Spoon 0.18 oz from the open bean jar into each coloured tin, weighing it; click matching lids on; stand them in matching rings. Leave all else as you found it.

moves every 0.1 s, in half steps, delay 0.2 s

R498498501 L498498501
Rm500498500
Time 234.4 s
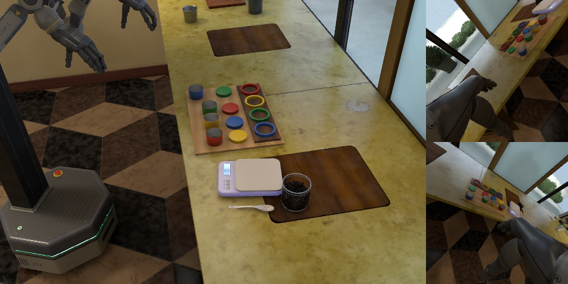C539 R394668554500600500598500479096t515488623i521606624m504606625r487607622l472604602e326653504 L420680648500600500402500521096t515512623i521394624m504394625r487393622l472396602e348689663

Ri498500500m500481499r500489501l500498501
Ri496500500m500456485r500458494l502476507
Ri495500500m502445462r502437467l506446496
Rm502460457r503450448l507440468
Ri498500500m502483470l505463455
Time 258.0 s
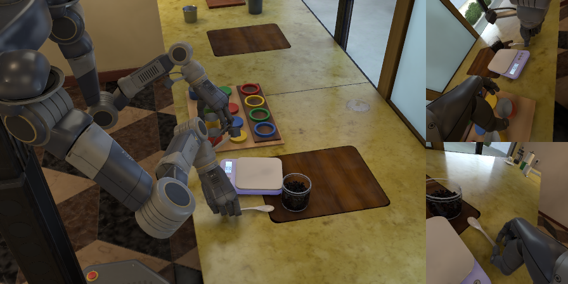C539 R505723452524597509534500406008t517530607i518563608m507544570r490540563l479539557e470661399 L491705522500600500418500557065t515493624i524414625m506414625r490460566l478461560e407693529

Rt500500499r500500501l500500501
Ri500499500r500500501
R497498499
R497496499
hold
R500496500
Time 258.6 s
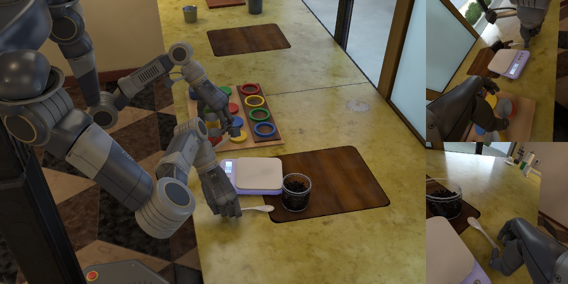C539 R504723452524597509535500406011t517529606i517565608m507544574r490540566l478539559e470661399 L491705522500600500418500557065t515493624i524414625m506414625r490460566l478461560e407693529

hold
hold
R497498499
hold
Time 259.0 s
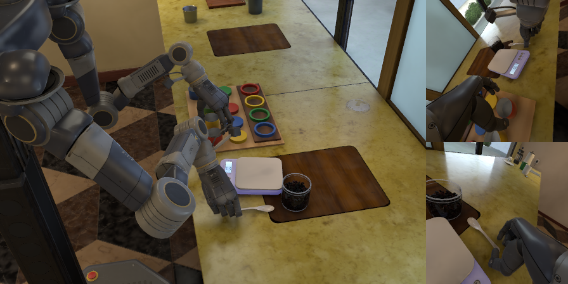C539 R505722452524597509534500406011t517529606i517565608m507544574r490540566l478539559e470661399 L491705522500600500418500557065t515493624i524414625m506414625r490460566l478461560e407693529

hold
R498502501502504499500
R499506503500508500500e503500510
R501510502500510500500
R500514500499510498500
R498514501500506500500
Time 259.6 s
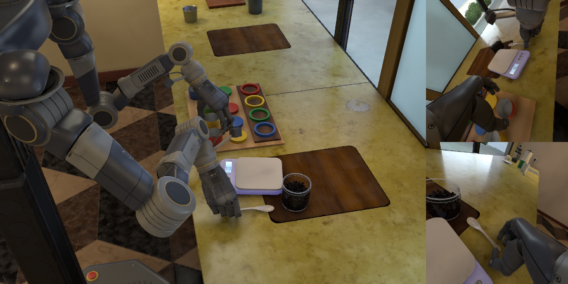C539 R505724452525597508530500405011t517529606i517565608m507544574r490540566l478539559e470662400 L491705522500600500418500557065t515493624i524414625m506414625r490460566l478461560e407693529

R498508501
hold
hold
R499502498t500505500i501495500
hold
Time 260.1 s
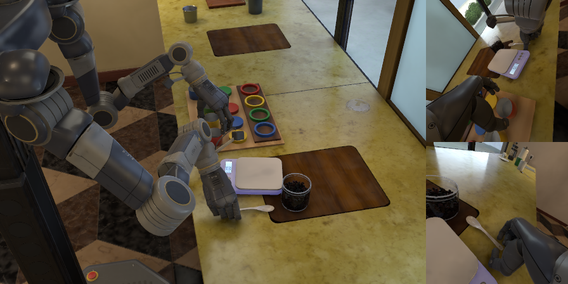C539 R505726452525597507527500404010t518529606i517565608m507544574r490540566l478539559e470663401 L491705522500600500418500557065t515493624i524414625m506414625r490460566l478461560e407693529

Ri501495500
Ri500495500
Ri500495500
Rt500502500i500495500
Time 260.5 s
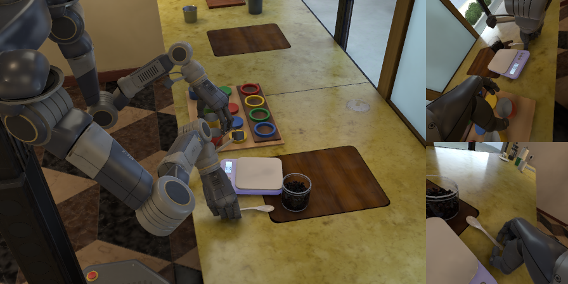C539 R505726452525597507527500404002t518534606i518558608m507544574r490540566l478539559e470663401 L491705522500600500418500557065t515493624i524414625m506414625r490460566l478461560e407693529

Rt500503500i501495500
Rt500503500i501495500
Rt500501499i500499499
Rt500503498i500497498m500500498r500500498l501500499
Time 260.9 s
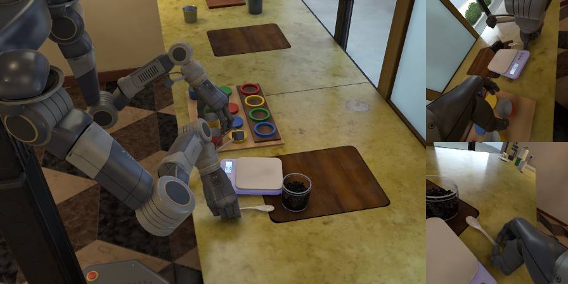C539 R505725452525597507527500404000t518535606i519555608m507544574r490540566l478539559e470663401 L491705522500600500418500557065t515493624i524414625m506414625r490460566l478461560e407693529

Rm500500497r500500497l501501498
Rm500500497l501500497
Rm500500497r500500497l500500498
Rm500500497r500501498l500501498
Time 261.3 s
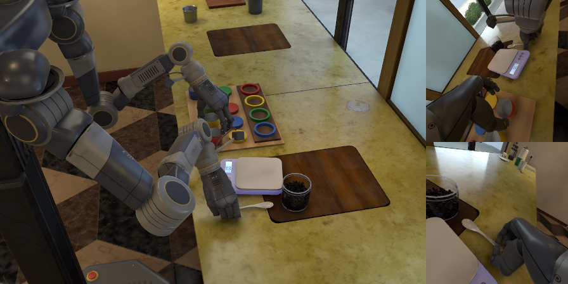C539 R505726452525597507527500404000t518535606i519554607m507544571r490540563l479539557e470663401 L491705522500600500418500557065t515493624i524414625m506414625r490460566l478461560e407693529

R497500499r500501498
R497496499
R497490499
R499484498t500504498i500496498m500500499l500500499
R497478499t500504499m500500498r500501498
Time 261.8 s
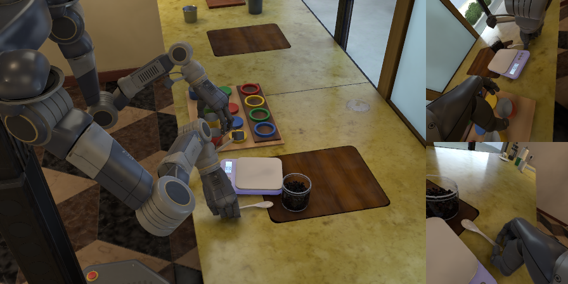C539 R505725452525597507527500404000t518535606i519554608m507544569r490541561l479540555e470663401 L491705522500600500418500557065t515493624i524414625m506414625r490460566l478461560e407693529

R493472500l500500498
R488466500i501497499m500500498e508488498
R487462501t501504498r500500499e510486497
R487466501
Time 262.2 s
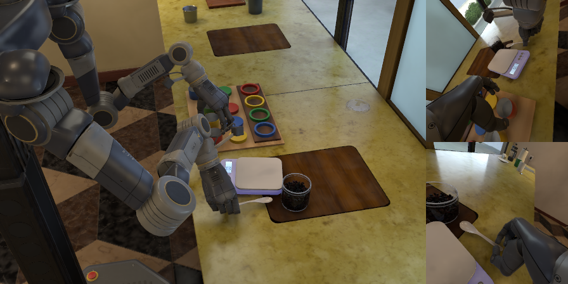C539 R504719452525597507527500404000t517535607i519554607m507544567r490542559l478540553e471661400 L491705522500600500418500557065t515493624i524414625m506414625r490460566l478461560e407693529

R488476500
R493486500
R497494499
hold
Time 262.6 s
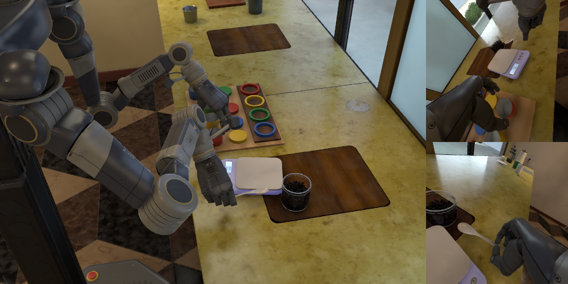C539 R502714452525597507527500404000t517535607i520553608m507544566r490542559l478540553e471660400 L491705522500600500418500557065t515493624i524414625m506414625r490460566l478461560e407693529

hold
hold
Rt501505497i500498499m499498501
Rm499500503
Rm499500503
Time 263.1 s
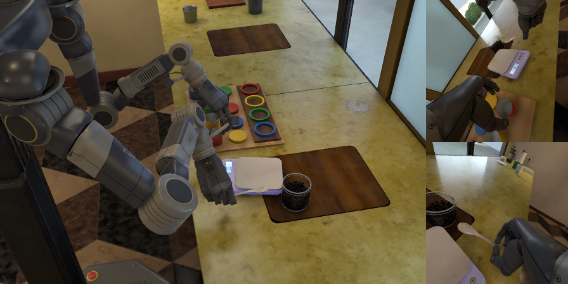C539 R502713452525597507527500404000t517535607i519554608m506543567r490542559l478540553e471660400 L491705522500600500418500557065t515493624i524414625m506414625r490460566l478461560e407693529

Rm500500503
Rt501504498m500500503
Rm500500502
Rm500499502
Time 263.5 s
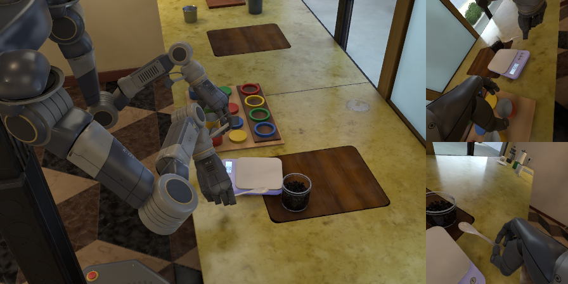C539 R502713452525597507527500404000t518535606i519554608m506543570r490542559l478540553e471660400 L491705522500600500418500557065t515493624i524414625m506414625r490460566l478461560e407693529

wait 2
R498492501m500498504 L497510502
R498484501 L495522503
R497472499m500498504e509484499 L495536503
R497460499m500498504e522464498 L497544502
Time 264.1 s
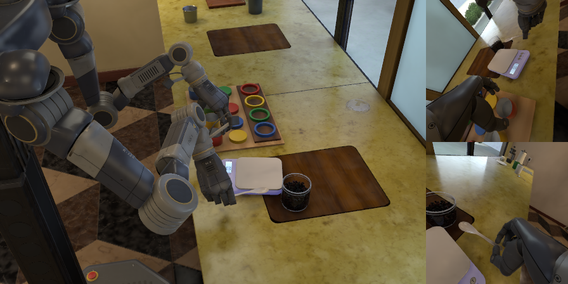C539 R502712452525597507527500404000t518535606i519554608m506541574r490542559l478540553e472659400 L491707522500600500418500557065t515493624i524414625m506414625r490460566l478461560e405693529

R497456499m500498504e532446499 L498536501
R497460499m500498504e532442502 L498524501
R498468501e522456501
R498480501e513474502 L497502499
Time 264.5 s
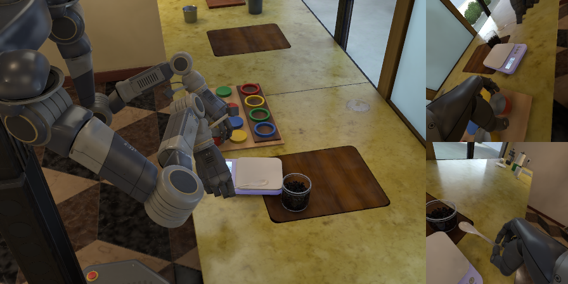C539 R502704452525596507527500404000t518535606i519554608m506538579r490542559l478540553e478649399 L491715522500600500418500557065t515493624i524414625m506414625r490460566l478461560e402694528

R497490499
hold
hold
hold
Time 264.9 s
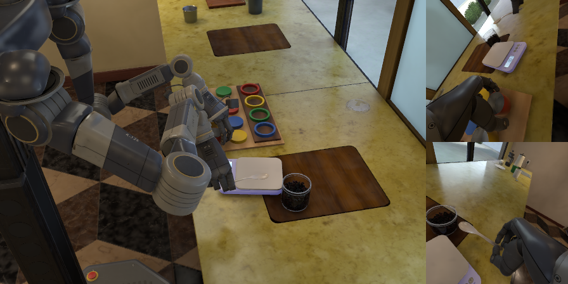C539 R502700452525597507527500404000t518535606i519554608m506537581r490542559l478540553e479646399 L491716522500600500418500557065t515493624i524414625m506414625r490460566l478461560e401694528

hold
hold
R498500501
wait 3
R501500495500494500500m500499502 Lt500495500i500505500m500505500
R508498486500486500500
R516496476503476501500 Lt500495500i500505500m500505500
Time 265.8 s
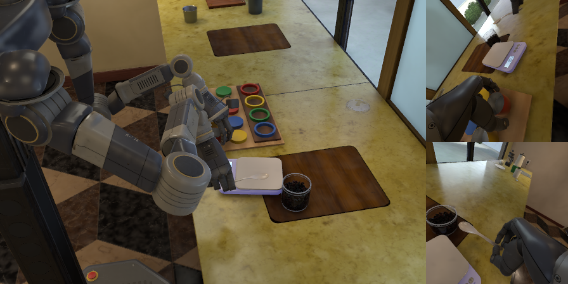C539 R502701452525597507528500404000t518535606i519554608m506537581r490542559l478540553e479646399 L491716522500600500418500557064t515493624i524414625m506414625r490460566l478461560e401694528

R524498469504466502500m500500502 Lt500496500i500505500m501505500
R530498465504460502500e478460432 Lt500496500i500505500m501505500
R535496465504460502500m500500502e475452431 Lt500496500i500505500m500505500
R539498467504460502500 Lt500496500i500505500m500505500
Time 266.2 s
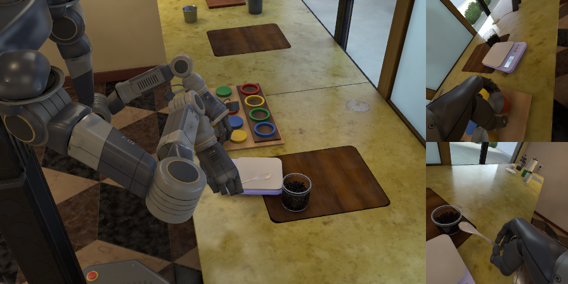C539 R508701446520597515551503414000t518535606i519554608m506536584r490542559l478540553e475639386 L491716522500600500418500557050t515486624i524422626m507421625r490460566l478461560e401694528

R541498471504458502500 Lt500501500i500505500m499500500
R542498473504458502500 L498494501t500496499i500502499m500502499
R546498475505458504500e467468457 L499486498t500490499i499503499m500504499r500500498l501500498
R548498478505458504500e473468467 L505472492t501483498i499505499m500507498r500500497
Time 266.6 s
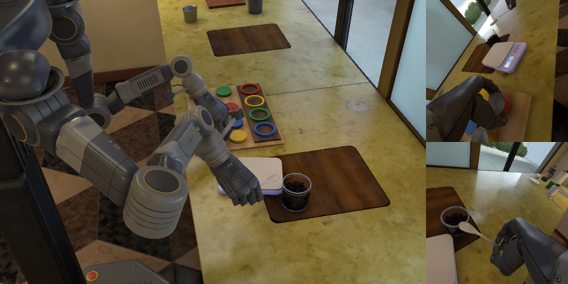C539 R516700440513597522572506431000t518535606i519554608m506536585r490542559l478540553e468631373 L491716522500600500418500557048t515487625i524425626m506423626r490460566l478461560e402694528

R549500480504458502500e478476476 L512460481500498500500t501485498r500500497l501500497
R549500485504458502500e485480483 L526460458500490500500t501485498i500508499m500508498r500500497
R550500486504458502500e497476495 L541470433500482500500r500500497l501500497
R554500489504458502500e503482501 L553484417500474500500r500500497
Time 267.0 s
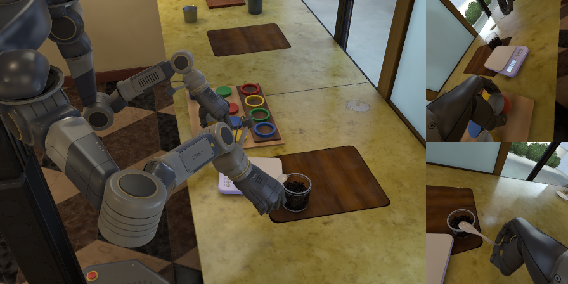C539 R528701435500596528592511462000t518535606i519554608m506536585r490542559l478540553e463625367 L494708517500600500416500554045t515484624i524424625m506424625r490460563l479461557e407693529

R553500491504458502500e510490508 L559494408499468498500r500500497l500500498
R551500495504460502500 L560498406499466498500r500500497l500500498
R548500499503464501500 L560500406499466498500
R536500502503472501500 L559500408499466498500r500499498l500499498
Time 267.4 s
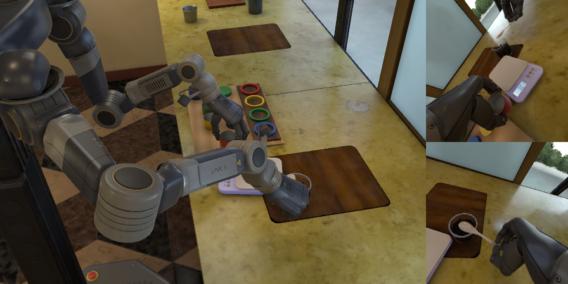C539 R539701433489595529599514492000t518535606i519554608m506536585r490542559l478540553e465622368 L507706497499600500406499534045t515484624i524425625m506424625r491460559l479461554e418691527

R520500502503482501500 L556504415499470498500
R505498501500490500500 L544512429499478498500
R498498504 L532518448499486498500t502485498r499499499l500499499
L517518471
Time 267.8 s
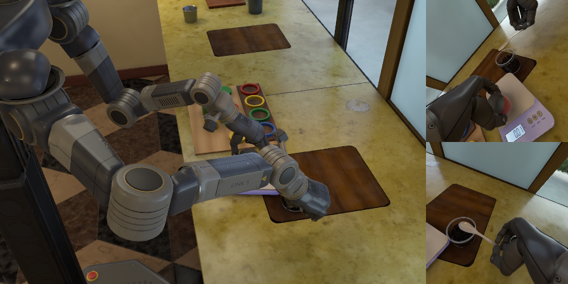C539 R545702432484594529599515507000t518535606i519554608m506536585r490542559l478540553e467627371 L519707480500600500401500514045t515484624i524425625m506424625r491460557l479460552e431685519

L505512490
L500506500r500498499l500499499
hold
hold
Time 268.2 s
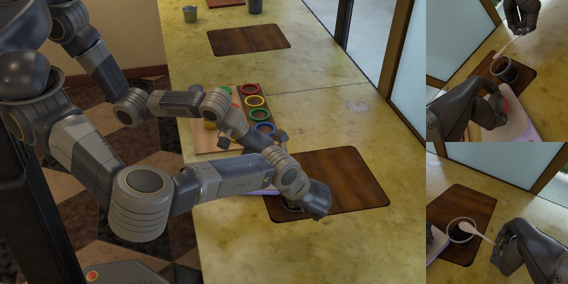C539 R545701433483594528599515508000t518535606i519554608m506536585r490542559l478540553e467627371 L523711474500600500400500510045t516484624i524425625m506424625r490459557l478459551e433684517

hold
hold
L498500504
R497496502
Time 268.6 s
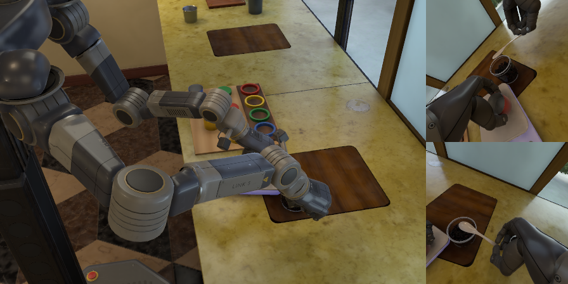C539 R545702433484594528599515508000t518535606i519554608m506536585r490542559l478540553e467627371 L523711474500600500400500510045t516485624i524425625m506424625r490457556l478458550e433684517

hold
hold
hold
R498496504497500499500m500499504 Lt500492499i499504499m500504499
